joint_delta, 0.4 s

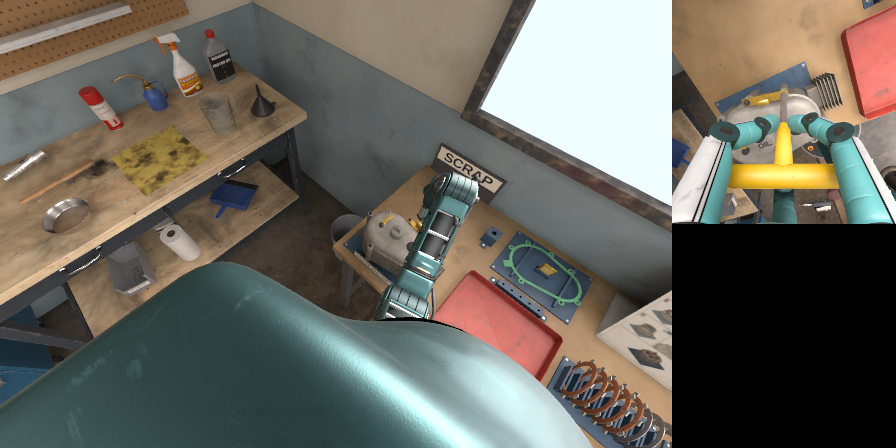R joints -17 26 93 9 -76 160, 571 158 237, 12 -4 -99, -80 -60 -7, 11, tips 0 -14 153, 12 7 152, -12 7 152. Torso joints 841. Base. Camera 77 49 900, 36 37 -86, 72 -69 0

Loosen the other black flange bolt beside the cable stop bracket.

R510518474516492498508t500526483i470482475m531482474 B500500500
